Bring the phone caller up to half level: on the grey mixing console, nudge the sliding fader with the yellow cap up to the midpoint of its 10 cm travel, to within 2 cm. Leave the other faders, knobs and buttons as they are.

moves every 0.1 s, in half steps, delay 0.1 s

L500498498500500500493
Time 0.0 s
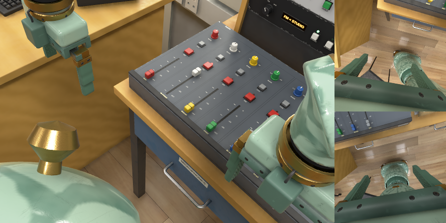C553 R539601289500600500567500426110e575553226 L463606352501600501568500426110e396544325

L512504502
R500498498 L533514507504500497484
R500498498 L559524514505500495500
L580530519507500493486
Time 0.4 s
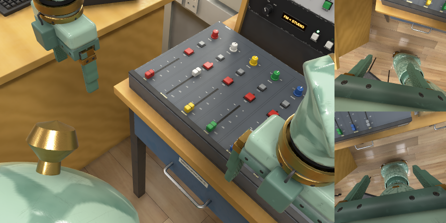C553 R539601289500600500567500426110e575553226 L470608353502600502568501426089e401543328

L594536520507500491500e568508553
L601542523508500489485e572524562
L603546523508502489500e574532562
L603546523508502489485e579532555
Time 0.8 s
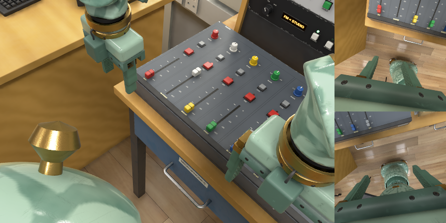C553 R539601289500600500567500426110e575553226 L490617358507599507567501426060e417546340

L603548523508500489500e580534547
L601552525510500488500e579540543
L592556523508500489500e571548540
L580556520508500489500e560552536
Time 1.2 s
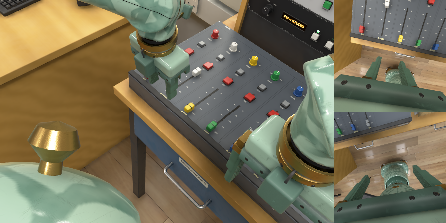C553 R539601289500600500567500426110e575553226 L511628363513598513567501426045e435554349

L559550517507500491500e539550529
L536542513505500491500e525540521
L519528507e510526513
Le503512506
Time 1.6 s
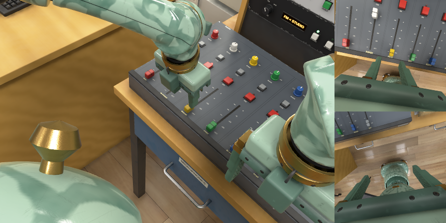C553 R539601289500600500567500426110e575552226 L520637366517597516568500426045e441562353

hold
hold
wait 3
L498498498
hold
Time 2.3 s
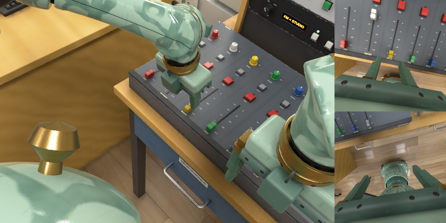C553 R539601289500600500567500426110e575553226 L520638366518597516567500426045e441562354

hold
L500502500
L507518503502500500500
L511536506
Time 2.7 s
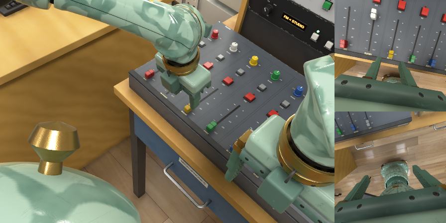C553 R539601289500600500567500426110e575553226 L521639367518597517567500426045e442563354

L513544508
L511540506e518526510
L507528505e504530512
L503516504e498526510
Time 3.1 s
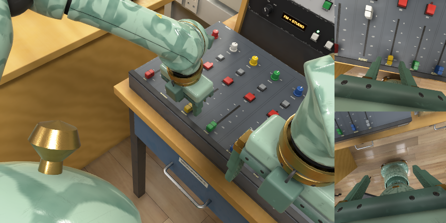C553 R539601289500600500567500426110e575553226 L523647368518597517567500426045e446568356

L500508502e497512505
hold
hold
L500498498500500500465
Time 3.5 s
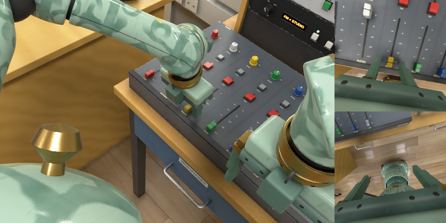C553 R539601289500600500567500426110e575553226 L523648368518597517568500426045e445570356

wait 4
L500498498500500500496
hold
hold
L507498505
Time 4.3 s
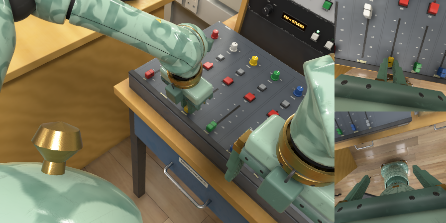C553 R539601289500600500567500426110e575553226 L523649368518597517568500426013e445570356

L516498512
L523498521
L528498524
L528498526
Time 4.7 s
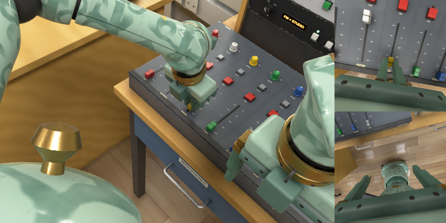C553 R539601289500600500567500426110e575553226 L527649372518597516568500426013e450571356

L526498522
L521498519
L516498514
hold
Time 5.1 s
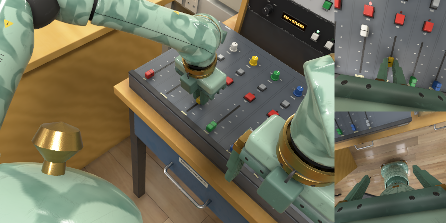C553 R539601289500600500567500426110e575553226 L532649376517597516568500426013e454572356

hold
hold
L500498500502500498531
hold
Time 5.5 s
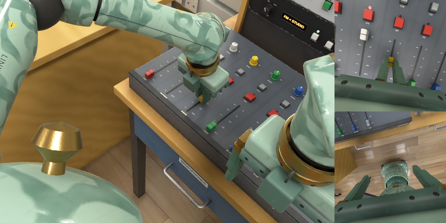C553 R539601289500600500567500426110e575553226 L532649377518597516568500426013e455572356

hold
hold
L497490496
L495472495
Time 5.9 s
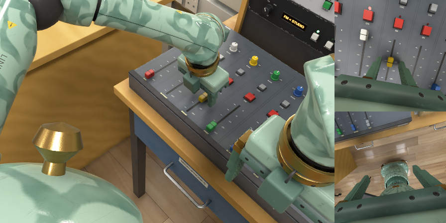C553 R539601289500600500567500426110e575553226 L532648377518597517568500426044e454572355

L491450491
L486430488e475470494
L484420486500500502536e473472494
L484420486e473480496
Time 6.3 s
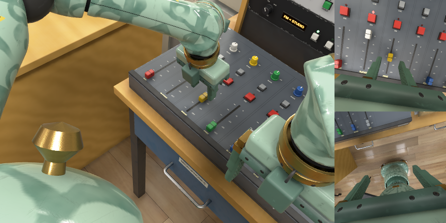C553 R539601289500600500567500426110e575553226 L530637375519597517568500426044e449566354

L488434488500500500540e483484496
L491452491500500500533e487486496
L495468495
L495486497
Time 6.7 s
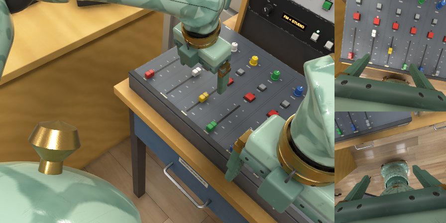C553 R539601289500600500567500426110e575553226 L528624373518597517567500426110e446563353

hold
hold
hold
hold
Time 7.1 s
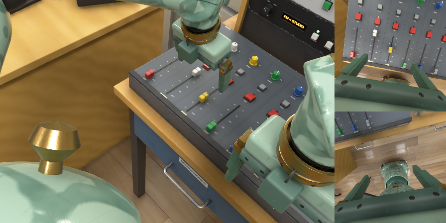C553 R539601289500600500567500426110e575553226 L528624373518597517568500426110e446563353

hold
hold
hold
hold
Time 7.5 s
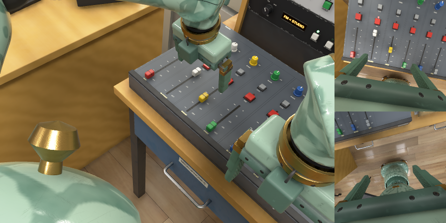C553 R539601289500600500567500426110e575553226 L528624373518597517568500426110e446563353

hold
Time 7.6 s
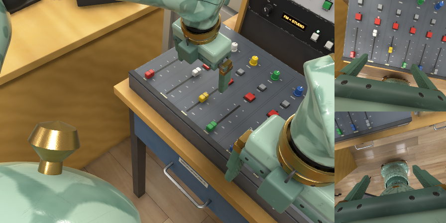C553 R539601289500600500567500426110e575553226 L528624373518597517568500426110e446563353

hold
hold
hold
hold
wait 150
done
